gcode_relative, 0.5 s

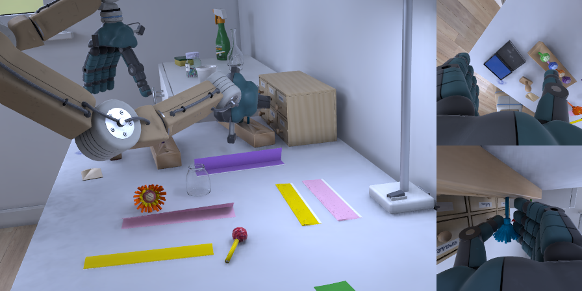R 855 -309 93, 88 35 -33, -35 93 4, 19, tips 0 -25 180, 43 20 184, 14 20 184, -14 20 184, -43 20 184. L 678 -5 161, 0 0 -100, 0 -100 0, 156, tips 0 97 180, 43 -93 183, 14 -93 183, -14 -93 183, -43 -93 183. Camera -381 -1169 428, 75 59 -29, 60 -80 -8

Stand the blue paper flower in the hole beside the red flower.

T1 G91 G1 X-3.8 Y0.7 Z-0.1 A-2.0 B4.1 C0.6 S17.4
T1 M100 (thumb) 0.0 0.1 0.9
